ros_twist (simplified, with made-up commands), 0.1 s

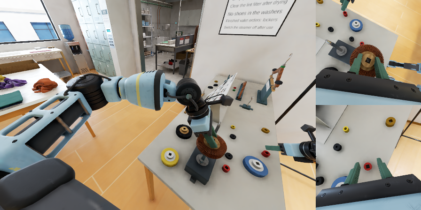R 689 -373 848, 53 22 -82, 38 -93 0, 48. L 485 -54 999, 0 -58 -82, -100 0 0, 35. Base. Camera 194 35 1324, 73 32 -60, 40 -92 0

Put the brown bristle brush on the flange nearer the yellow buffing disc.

right_twist: {linear: {x: 0.000, y: 0.000, z: 0.000}, angular: {x: 0.00, y: 0.00, z: 0.00}}
right_gripper: {position: 0.048}
left_twist: {linear: {x: 0.000, y: -0.001, z: -0.152}, angular: {x: 0.00, y: 0.00, z: 0.00}}
left_gripper: {position: 0.023}
cmd_vel: {linear: {x: 0.000, y: 0.000}, angular: {z: 0.00}}
